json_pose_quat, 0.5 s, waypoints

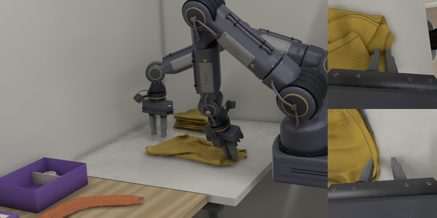R 647 -49 820, 0 0 -100, 97 -22 0, 37. L 329 41 797, -10 -45 -89, -97 23 0, 12. Base. Camera -308 1589 1362, 48 -85 -23, -87 -48 -5
{"right": {"position": [0.647, -0.049, 0.820], "rotation": [0.002, 0.783, 0.623, 0.001], "gripper": 0.037}, "left": {"position": [0.329, 0.041, 0.797], "rotation": [0.187, 0.603, -0.761, 0.150], "gripper": 0.012}, "base": [0.000, 0.000, 0.000]}

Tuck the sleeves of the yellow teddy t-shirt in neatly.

{"right": {"position": [0.588, -0.095, 0.829], "rotation": [0.003, 0.784, 0.621, 0.002], "gripper": 0.034}, "left": {"position": [0.328, 0.041, 0.794], "rotation": [0.188, 0.604, -0.760, 0.147]}}
